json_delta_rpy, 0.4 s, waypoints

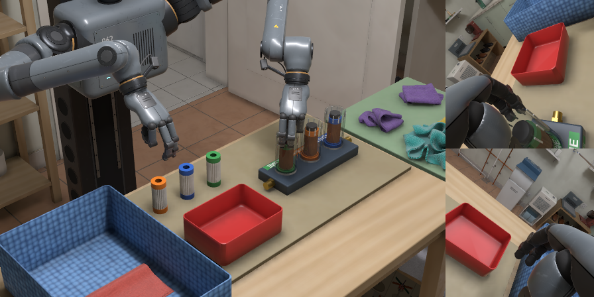R 534 -199 1070, 0 0 -100, 100 0 0, 66, tips 17 5 124, 27 87 125, 6 88 124, -13 40 67. L 596 158 980, -2 0 -100, -69 72 1, 50, tips 17 -14 124, 27 -80 124, 6 -81 125, -13 -42 57. Base. Camera 1738 -1018 1990, -64 54 -54, 65 76 -1

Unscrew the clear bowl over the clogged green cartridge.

{"right": {"position": {"x": 0.2, "y": 1.0, "z": 0.5}, "rotation": {"roll": 0.3, "pitch": 0.2, "yaw": 0.0}, "thumb": {"thumb_x": 0.1, "thumb_y": -0.2, "thumb_z": 0.1}, "index": {"index_x": 0.0, "index_y": -0.7, "index_z": -0.1}, "middle": {"middle_x": 0.0, "middle_y": -0.1, "middle_z": 0.3}, "ring": {"ring_x": 0.0, "ring_y": 0.0, "ring_z": -0.4}}, "left": {"position": {"x": 1.0, "y": 2.0, "z": -0.8}, "rotation": {"roll": 0.1, "pitch": -0.7, "yaw": 29.4}, "grip": 0.36, "thumb": {"thumb_x": 1.4, "thumb_y": -20.4, "thumb_z": -3.3}, "index": {"index_x": -1.0, "index_y": 11.3, "index_z": -0.9}, "middle": {"middle_x": 0.0, "middle_y": 12.0, "middle_z": -1.9}, "ring": {"ring_x": 0.2, "ring_y": 0.8, "ring_z": 0.4}}}
